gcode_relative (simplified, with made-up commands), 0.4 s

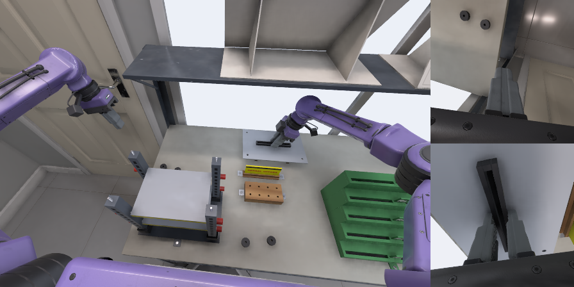R 621 -208 67, 0 30 -95, -100 -1 0, 18. L 513 385 230, 0 -25 -97, 1 97 -25, 0. Base. Head 6 52. Camera 126 7 654, 62 6 -78, 10 -99 0

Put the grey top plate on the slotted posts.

T1 G91 G1 X-31.5 Y2.4 Z37.8 A8.5 B-4.0 C-3.4 S0.0
